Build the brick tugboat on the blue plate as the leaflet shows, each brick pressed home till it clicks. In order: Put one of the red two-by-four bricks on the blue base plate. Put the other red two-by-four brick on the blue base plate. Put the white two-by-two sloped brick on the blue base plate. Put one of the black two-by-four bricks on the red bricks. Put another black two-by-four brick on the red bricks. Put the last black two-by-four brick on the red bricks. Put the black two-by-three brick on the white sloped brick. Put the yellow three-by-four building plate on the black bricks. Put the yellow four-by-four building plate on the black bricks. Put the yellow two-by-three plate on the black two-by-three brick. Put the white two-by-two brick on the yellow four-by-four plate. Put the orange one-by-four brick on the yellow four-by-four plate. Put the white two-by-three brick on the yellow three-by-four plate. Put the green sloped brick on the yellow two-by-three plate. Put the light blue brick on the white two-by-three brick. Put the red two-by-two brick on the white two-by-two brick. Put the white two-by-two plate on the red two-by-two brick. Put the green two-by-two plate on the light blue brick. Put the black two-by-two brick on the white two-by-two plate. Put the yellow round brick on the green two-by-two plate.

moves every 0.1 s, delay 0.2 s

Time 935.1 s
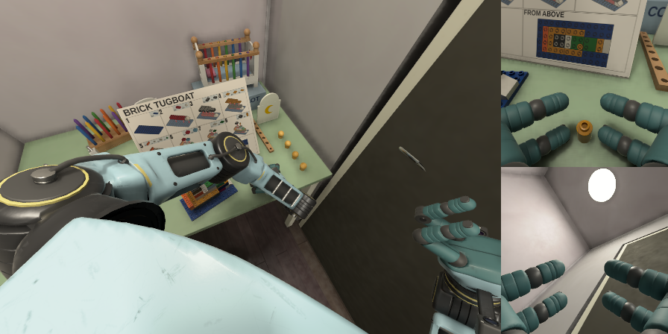C557 R571545266463415538575449458034t519475609i519525609m481525610r481475610e557609179 L513656345442536573578500562026t519521609i519479609m481479609r481521609e490585311 E529557

L503497495480500484500
L504499494478499482500
L504500494475499481500
L504500494474500479500
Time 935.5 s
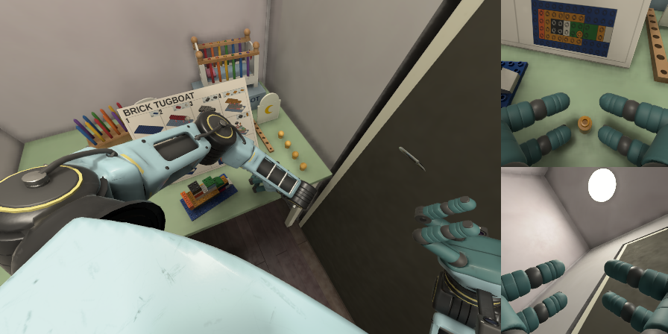C557 R571545266463415538575449458034t519475609i519525609m481525610r481475610e557609179 L514655343449558564579500562025t519521609i519479609m481479609r481521609e483578320 E529557

L504500494473500478500
L504500494473500478500
L504500495474500479500
L504500496475500479500
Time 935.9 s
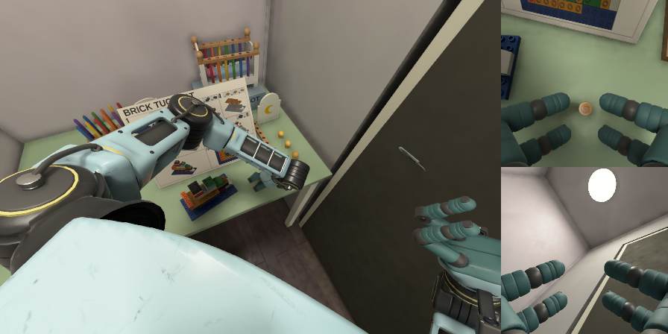C557 R571545266463415538575449458034t519475609i519525609m481525610r481475610e557609179 L516655341466584543578500562025t519521609i519479609m481479609r481521609e471573327 E529557

L503500496476500481500
L503500497478500482500
L502500497481500485500
L501501498485499488500
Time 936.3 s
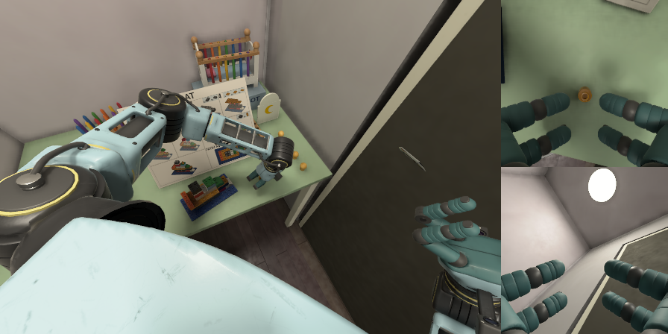C557 R571545266463415538575449458034t519475609i519525609m481525610r481475610e557609179 L518655339486598517578500562025t519521609i519479609m481479609r481521609e457570329 E529557

L500501499491499492500
hold
L500501499498500498500
hold
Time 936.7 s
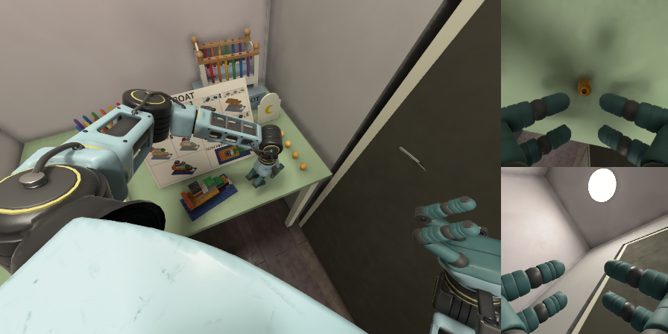C557 R571545266463415538575449458034t519475609i519525609m481525610r481475610e558609179 L519655338499600501578500563025t519520609i519479609m481479609r481521609e450570329 E529557

hold
hold
L499507499
L499513499
L499518499
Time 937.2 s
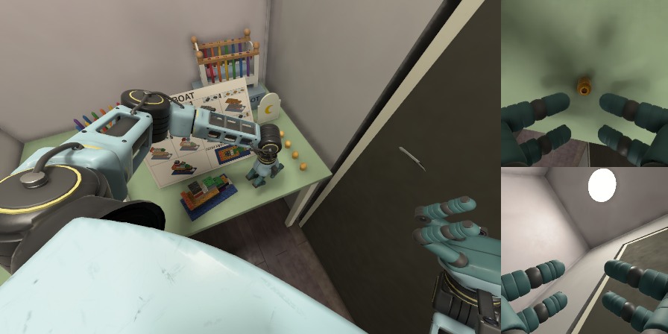C557 R571545266463415538575449458034t519475609i519525609m481525610r481475610e557609179 L519655338500600500578500562025t519520609i519479609m481479609r481521609e449571329 E529557

L500518499
L500515500
L499511499
L499507500
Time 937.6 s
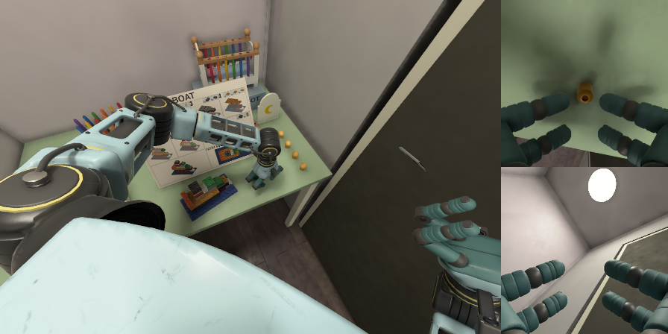C557 R571545266463415538575449458034t519475609i519525609m481525610r481475610e557609179 L519660338500600500578500562025t519521609i519479609m481479609r481521609e450573328 E529557

L500504499
hold
hold
hold
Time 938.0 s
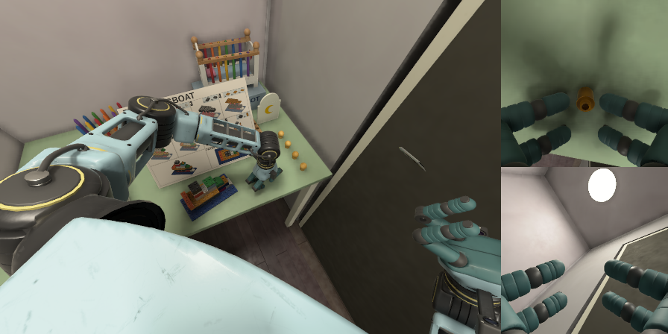C557 R571545266463415538575449458034t519475609i519525609m481525610r481475610e557609179 L519663338500600500578500562025t519521609i519479609m481479609r481521609e451574328 E529557

Lt500495500i500505500m500505500r500495500
hold
Lt500495500i500505500m500505500r500495500
Lt500496500i500505500m500505500r500495500
Lt500499500i500502499m500502499r500497499
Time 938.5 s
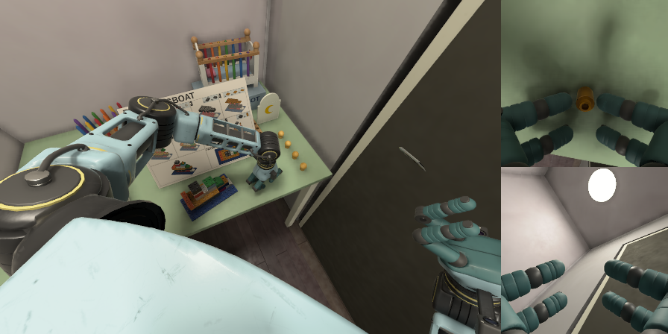C557 R571545266463415538575449458034t519475609i519525609m481525610r481475610e557609179 L519663338500600500578500562018t519517609i519482609m481482609r481518609e451574328 E529557

Lt500494495i500510493m500510493r500490493
Lt500489491i500516486m500515487r500485487
Li500515488m500514489
Lt500490495i500514491m500507496r500493496
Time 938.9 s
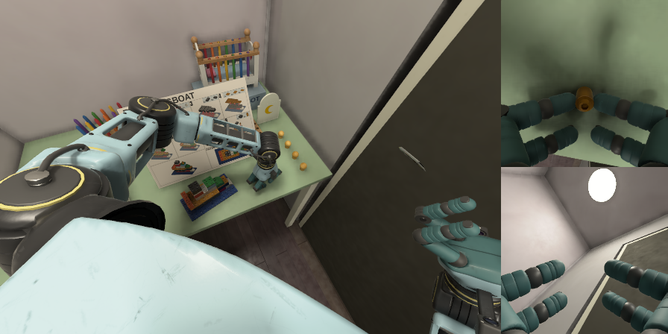C557 R571545266463415538575449458034t519475609i519525609m481525610r481475610e557609179 L519663338500600500578500562011t519513608i519487608m481490606r481510606e451574328 E529557

Lt500492496i500512493m500503500r500497500
L500500499t500493497i500511494m500502501r500498501
L500498499t500495497i500509494m500500501r500499501
L500494499t500496498i500507496m500499501r500501501
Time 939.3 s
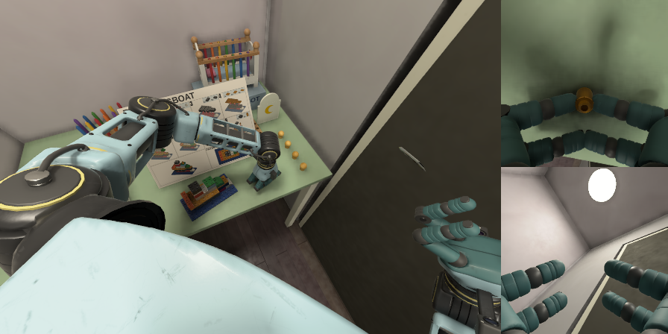C557 R571545266463415538575449458034t519475609i519525609m481525610r481475610e557609179 L519663338500600500578500562009t519512608i519487608m481495603r481506603e451574328 E529557

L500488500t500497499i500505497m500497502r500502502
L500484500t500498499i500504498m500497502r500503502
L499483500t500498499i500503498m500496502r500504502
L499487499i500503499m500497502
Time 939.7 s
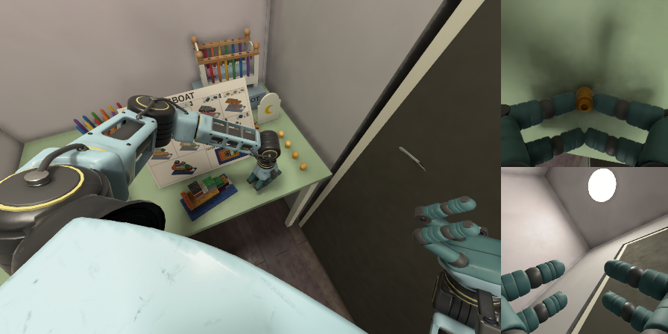C557 R571545266463415538575449458034t519475609i519525609m481525610r481475610e557609179 L519661338500600500578500562011t519513608i519487609m481493605r481507605e451573328 E529557

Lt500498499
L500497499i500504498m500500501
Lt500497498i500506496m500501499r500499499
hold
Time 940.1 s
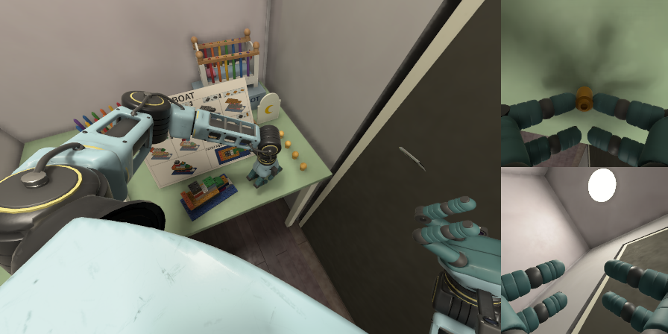C557 R571545266463415538575449458034t519475609i519525609m481525610r481475610e557609179 L519656338500600500578500562012t519513609i519486609m481489607r481511607e449571329 E529557

Lt500496498m500502498r500498499
L499499499m500502499
L497489499500499500500
L493478497500497500500
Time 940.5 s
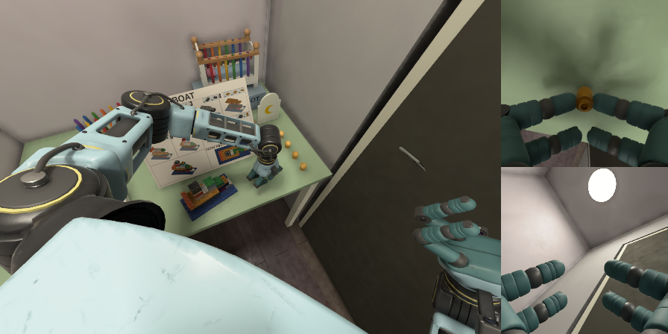C557 R571545266463415538575449458034t519475609i519525609m481525610r481475610e557609179 L519656338500600500578500562011t519513609i519486609m481490606r481510606e449571329 E529557

L482468494500490500500t500497499m500499501r500500501
L468463489500483500500i500505498r500501501
L453460485500475500500t500498499i500504498m500498501
L442460481500470500500m500498501r500502501
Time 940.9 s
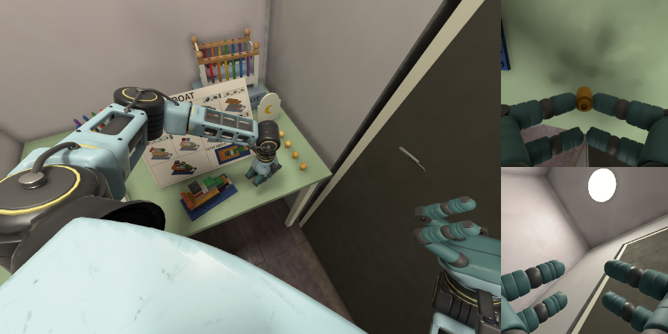C557 R571545266463415538575449458034t519475609i519525609m481525610r481475610e557609179 L517650337500600500576500565011t519513609i519486609m481492606r481509606e445568329 E529557

L437461479499467501500i500503498m500498501
L437463478499467501500
L443467480499470501500
L451473483499473501500i500504498m500501500
